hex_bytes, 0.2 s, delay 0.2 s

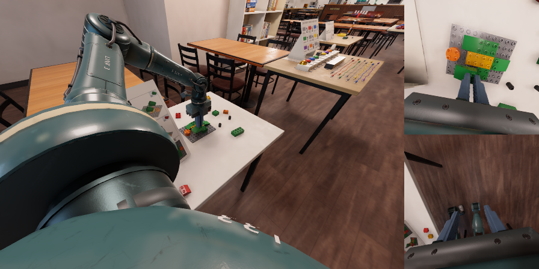R 413 163 76, 0 100 0, 67 -1 -74, 54. L -14 437 534, 1 100 0, 76 0 65, 8. Base. Head 50 44. Camera 504, 0 69 72, 100 0 0

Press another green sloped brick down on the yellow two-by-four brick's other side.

80080080080080080082E80E81387780780281CFEF800800800800800
